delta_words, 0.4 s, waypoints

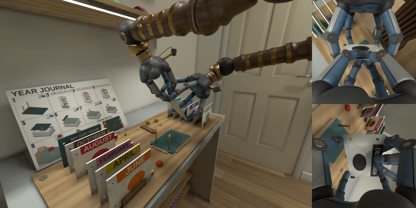R 84 186 606, -81 54 -23, -56 -61 56, 149, tips 0 -86 179, 83 1 179, 1 83 179, -83 -2 179. L 55 152 595, 50 85 15, 78 -37 -50, 4, tips 0 11 179, 11 0 178, -1 -13 179, -13 -1 179. Base. Camera 1168, 0 30 95, 100 1 0

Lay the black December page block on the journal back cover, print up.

R right 0 close 15t500507500i487496500m498488500r512504500 L left 3 up 3 tipaway 0 close 2t500501500i501500500m500499500r499500500 B500500500
